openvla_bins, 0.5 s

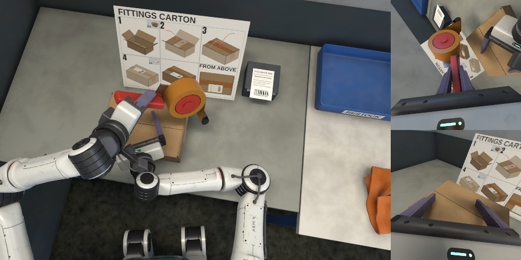R -200 -25 917, -28 -67 69, 95 -31 9, 128. L -124 -80 735, 27 -51 82, -51 64 57, 22. Base. Camera 995, 0 -27 -96

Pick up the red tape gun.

128 128 128 128 128 128 255 164 135 131 144 91 188 0 128 128 128
